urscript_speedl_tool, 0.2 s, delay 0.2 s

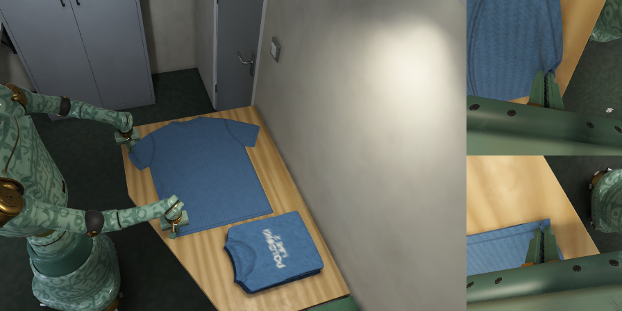R -174 1363 697, 0 100 1, -95 0 -30, 3. L -447 1361 1145, 0 100 0, -95 0 -32, 4. Base. Camera 1381, 4 77 64, 100 -5 0

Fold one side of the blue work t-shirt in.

speedl(in_tool([0.004, 0.028, 0.000, -0.03, 0.03, -0.03]), a=5) # right
rq_move(254) # right
speedl(in_tool([0.014, 0.045, 0.001, -0.05, 0.00, -0.05]), a=5) # left
rq_move(255) # left
set_base([0.000, 0.000, 0.00])
